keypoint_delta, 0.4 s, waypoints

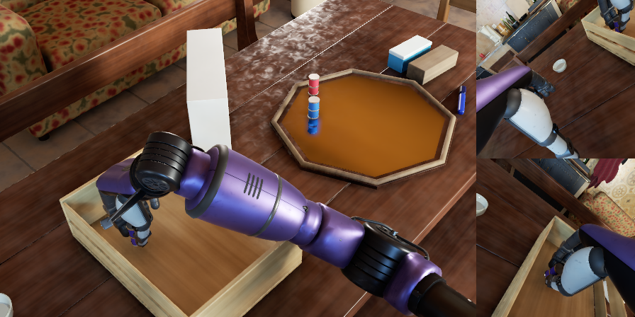R -280 953 818, 1 100 1, -66 0 75, 19, tips 26 60 217, 37 106 219, 7 105 219, -21 101 213, -48 104 191. L -377 889 368, 0 100 0, 72 0 -69, 168, tips 26 19 216, 37 -182 218, 7 -183 219, -22 -184 213, -49 -181 180. Camera 1790, -3 67 74, 100 5 0

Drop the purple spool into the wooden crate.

R499524499494501502500500495t500499500i500501500m500500500r500501500l500501500 L500500500500500500501500501
